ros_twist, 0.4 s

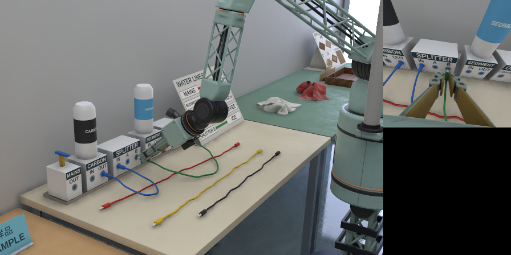R 660 575 72, 77 0 -64, 0 -100 0, 12. Camera -370 1886 748, 51 -80 -32, -84 -55 2

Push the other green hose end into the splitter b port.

twist: {linear: {x: 0.021, y: -0.001, z: 0.000}, angular: {x: 0.00, y: 0.00, z: 0.00}}
gripper: {position: 0.000}
